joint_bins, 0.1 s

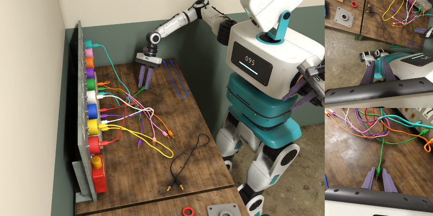R joints 94 107 -114 107 102 -49 -41, 363 -491 18, 39 25 -88, 54 -84 0, 28. L joints 134 86 -69 138 154 -101 77, 164 221 339, 3 -41 -91, 4 -91 41, 28. Torso joints 385. Base. Camera 896 660 953, -37 -66 -65, -87 49 0

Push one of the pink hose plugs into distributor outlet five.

134 132 132 132 126 118 132 57 128 128 128 128 128 128 128 57 128 128 128 128
